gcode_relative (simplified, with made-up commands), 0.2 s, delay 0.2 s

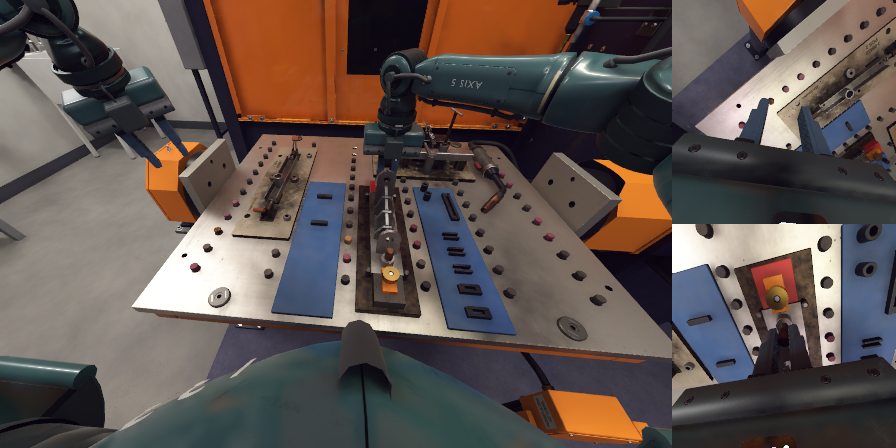R 555 -66 89, 1 0 -100, 0 -100 0, 14. L 457 341 187, 27 0 -96, 63 -76 18, 38. Base. Head 5 45. Camera 110 7 382, 70 6 -71, 9 -100 0

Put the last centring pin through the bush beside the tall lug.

T1 G91 G1 X0.0 Y0.0 Z-5.1 A0.0 B0.0 C0.0 S0.0
